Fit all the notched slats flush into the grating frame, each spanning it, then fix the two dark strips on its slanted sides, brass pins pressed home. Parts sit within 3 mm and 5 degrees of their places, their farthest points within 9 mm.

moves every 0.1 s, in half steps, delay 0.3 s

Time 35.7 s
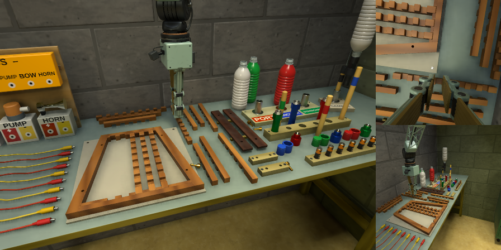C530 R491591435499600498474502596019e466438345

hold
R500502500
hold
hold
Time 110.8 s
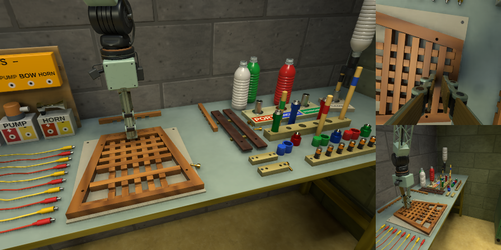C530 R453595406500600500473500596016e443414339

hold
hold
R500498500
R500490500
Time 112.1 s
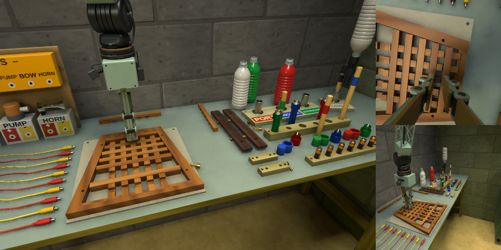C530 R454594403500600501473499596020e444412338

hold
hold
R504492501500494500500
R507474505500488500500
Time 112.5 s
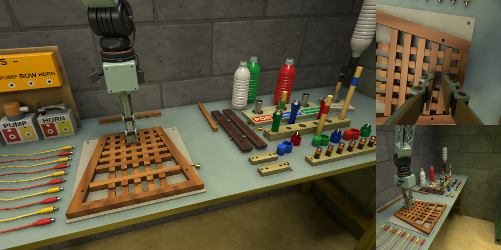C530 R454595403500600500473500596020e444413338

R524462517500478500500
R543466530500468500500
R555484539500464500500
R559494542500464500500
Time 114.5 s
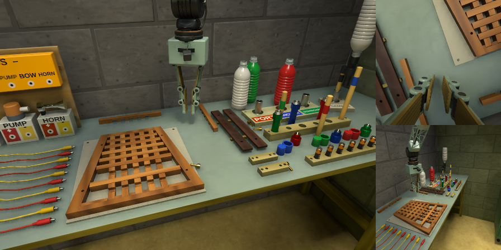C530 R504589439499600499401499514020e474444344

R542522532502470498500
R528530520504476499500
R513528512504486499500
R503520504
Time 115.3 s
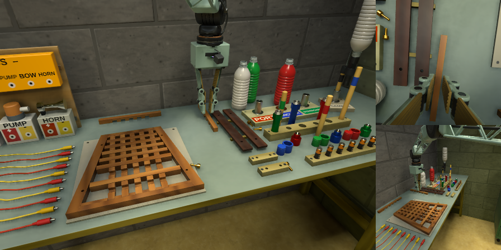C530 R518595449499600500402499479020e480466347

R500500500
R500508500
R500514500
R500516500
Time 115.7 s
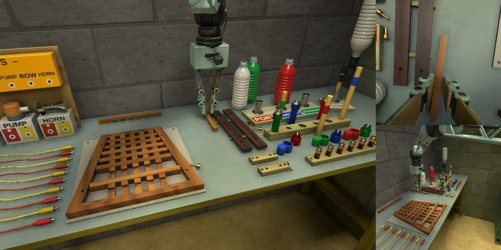C530 R518595449500600500402500478020e480465347

R500512500
R500508500
hold
hold
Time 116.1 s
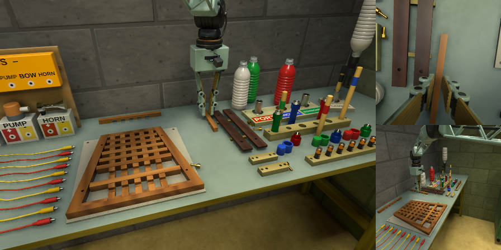C530 R518597449500600500402500479020e480467347

R498500500500500500480
hold
hold
hold
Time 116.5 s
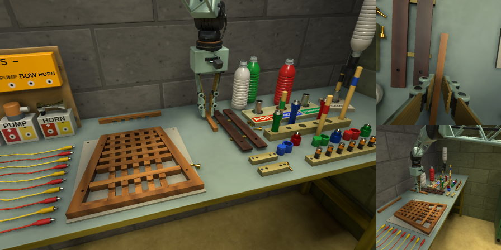C530 R518598449500600500402500479020e480467347

hold
hold
hold
hold
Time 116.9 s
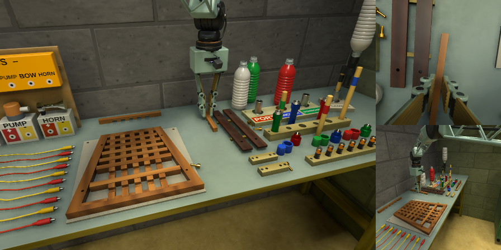C530 R518598449500600500402500479015e480467347

R500480500
R500458498500502500500
R492438485500512500500
R480438467498524500500
R462456447498534500500
R450478431498538500500
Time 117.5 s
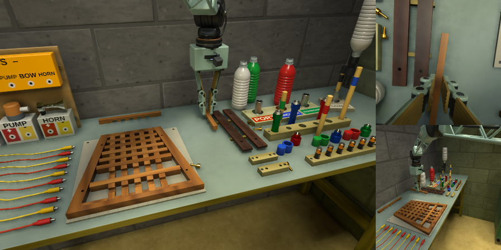C530 R518593449500600501402500480015e480459346

R445496422498540502500
R448496421496540503500
R450498421496538503500
R448502421494538503500
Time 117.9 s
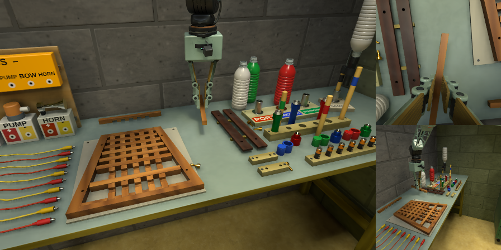C530 R510586437501600502400501505015e475435341

R446500420496540501500
R445500422496540501500
R448498421496538503500
R449500423496538503500
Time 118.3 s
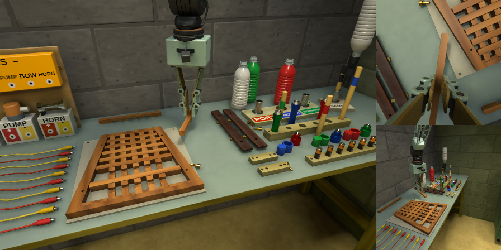C530 R499585420501600502406500534015e470419335

R447500423496540503500
R445500422496540501500
R447500423496538501500
R448500421496538501500
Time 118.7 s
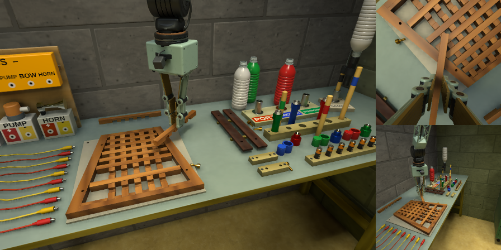C530 R488585403501600502420499559015e465407330

R450500421496538503500
R447502423496540503500
R447504423496540501500
R449508427496538501500
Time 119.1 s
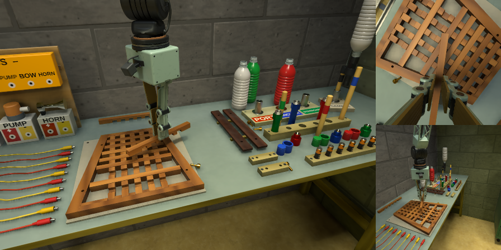C530 R478585389501600502437499578015e460400327

R463518443498530502500
R476528465498524502500
R488530484496514503500
R497520496
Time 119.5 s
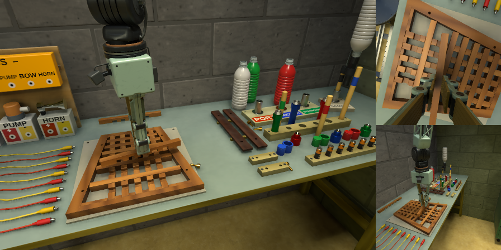C530 R466586371501600502465499594015e454393324

R502508500
hold
hold
R500510500502500498500
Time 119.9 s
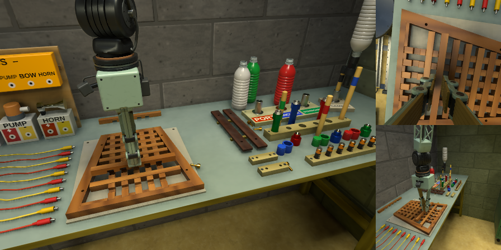C530 R464591367500600500473500596015e454397326

R500518500
R500520500
R500514500
R500510500
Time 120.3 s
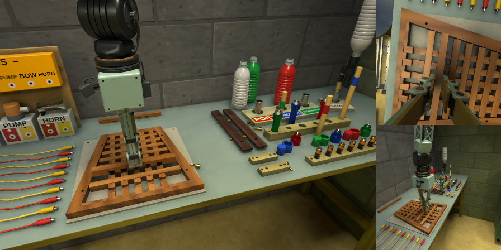C530 R464592367500600500473500596015e454397327

R500506500500500500510
R500504500500500500505
hold
R500502500
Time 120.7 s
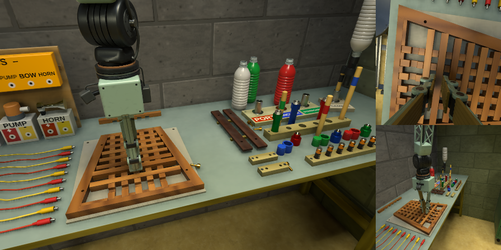C530 R464595368500600501473499596015e454399328

R500498500
R500490500
R500482498
R504484486
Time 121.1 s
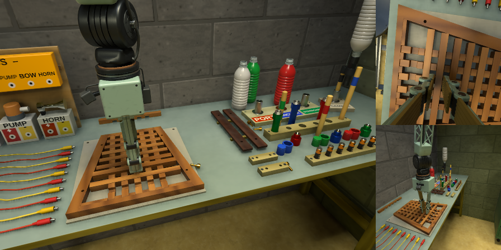C530 R464595367500600501473500596020e454400328

R507494477
R506506481
R503512494
R500516500
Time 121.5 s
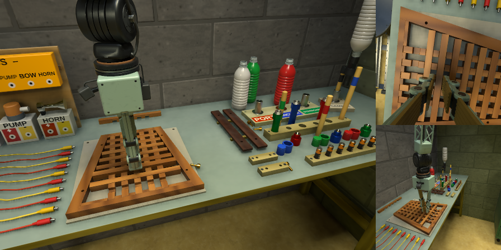C530 R464593366500600501473499596020e454397327

R500514500
R500514500
R500514500
R500512500
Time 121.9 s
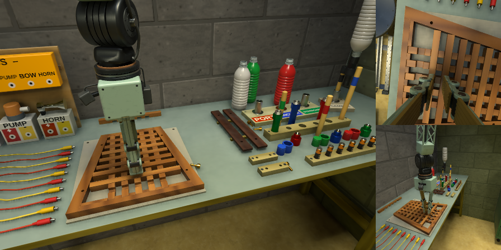C530 R465595364500600501473499596020e456399327

hold
R500512500500500500500
hold
hold
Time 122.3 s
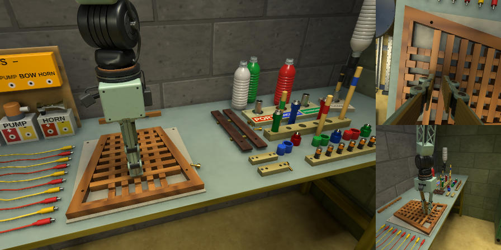C530 R465595364500600500473500596020e456399327

R499490504
R496472514500500500506
R488462549502500500500
R477470584
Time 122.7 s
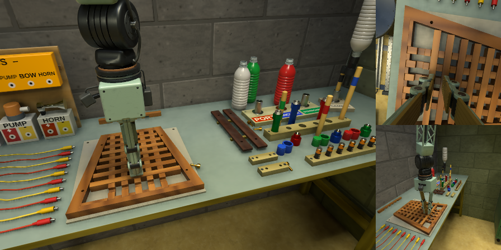C530 R465595364500600500473500596020e455399327

R470486605502500500500
R470496609504500501500
R472500611
R471500613506500503500
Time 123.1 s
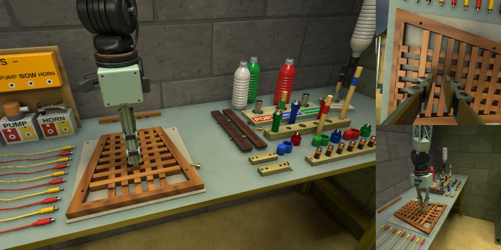C530 R461589376500600501473499596026e450398328

R471500613
R469500613508500501500
R469502613508500501500
R469500613508500501500
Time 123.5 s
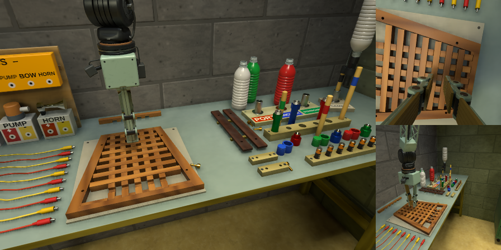C530 R455589400499600501473498596026e445407335

R471502613508500501500
R472502611510500501500
R472502609
R473508601
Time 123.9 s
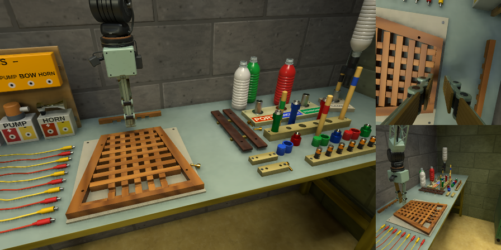C530 R448589423499600503473497596026e440419342

R480522578508500501500
R490532547
R495528522
R497520508
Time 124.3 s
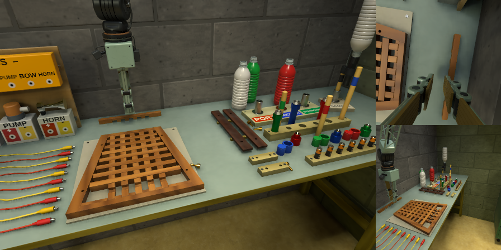C530 R443590445498600505473495596026e436434349

R500510500
R502504500504500501500
hold
hold
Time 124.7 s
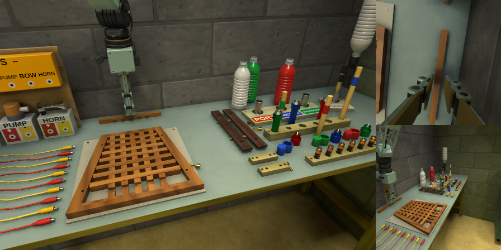C530 R441595449498600507473493596026e436438350

R500508498
R500516498
R500518500
R500514500
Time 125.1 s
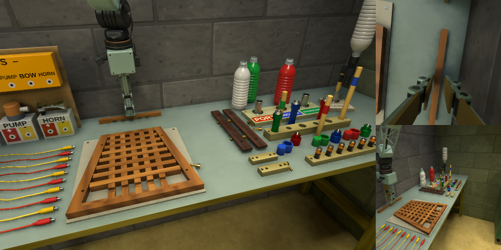C530 R442595449498600508473491596026e436438350

hold
R500502500
hold
R500500500500500500474
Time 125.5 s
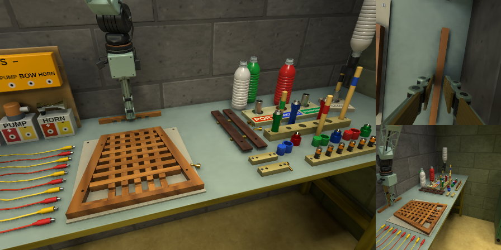C530 R442598449498600508473492596026e436440351

hold
hold
hold
hold
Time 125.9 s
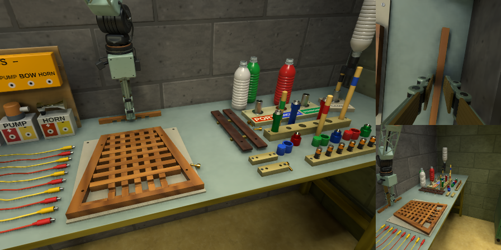C530 R442598449498600508473491596023e436440351

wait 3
R500480500
R500460498
R504440482
R509440463498500500500
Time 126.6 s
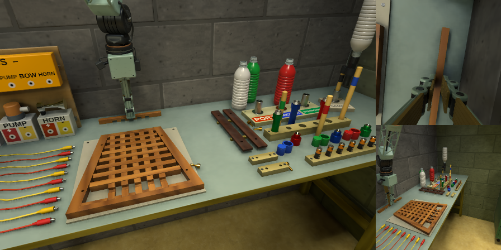C530 R442597449498600508473491596015e436439350

R519454432496500499500
R526478407494500499500
R530498395
R528498393492500501500
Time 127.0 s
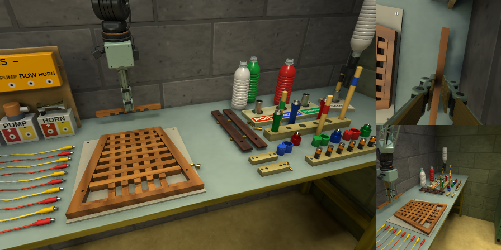C530 R444586441498600509473491596015e437424345

R528498391
R528502391492500499500
R530502391492500499500
R528500393492500499500
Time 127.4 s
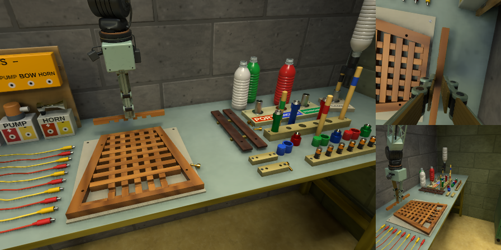C530 R449585422498600508473492596015e440413339

R528500393492500499500
R530500393492500499500
R530502393492500499500
R528502393492500499500
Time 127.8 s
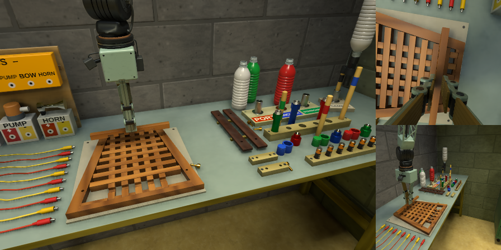C530 R456585396499600506473494596015e447400330

R528502393492500499500
R528500395492500499500
R527504397
R524510406494500499500
